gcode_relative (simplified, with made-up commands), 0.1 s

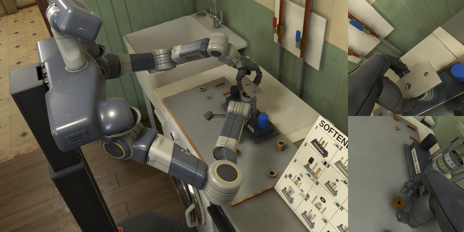R 507 -79 901, 0 0 -100, 51 86 0, 36, tips 15 22 124, 24 72 126, 7 72 125, -10 40 66, -22 39 59. L 615 3 1041, -1 2 -100, -100 0 1, 49, tips 15 -14 124, 24 -78 125, 7 -77 125, -10 -42 56, -22 -41 51. Base. Camera 44 -940 1839, 20 74 -64, 92 -37 -15

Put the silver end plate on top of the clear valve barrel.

T1 G91 G1 X0.0 Y0.0 Z0.0 A0.0 B0.0 C0.0 S35.5
T2 G91 G1 X0.1 Y-0.1 Z-3.7 A0.0 B0.0 C0.0 S33.7
